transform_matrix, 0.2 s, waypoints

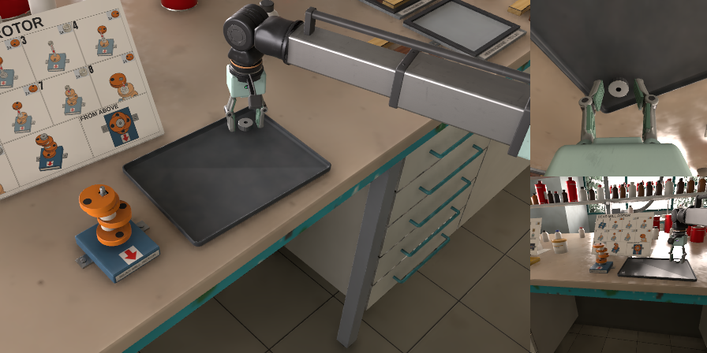R 274 -806 923, 0 0 -100, 87 -50 0, 50. Base. Camera 994 -50 1746, -53 -50 -69, -72 70 4
matrix: 0.500 0.866 -0.005 0.274 0.866 -0.500 0.002 -0.806 -0.001 -0.005 -1.000 0.923; gripper: 0.050
base: 0.000 0.000 0.000

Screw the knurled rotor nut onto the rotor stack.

matrix: 0.500 0.866 -0.004 0.274 0.866 -0.500 0.002 -0.806 -0.001 -0.005 -1.000 0.922
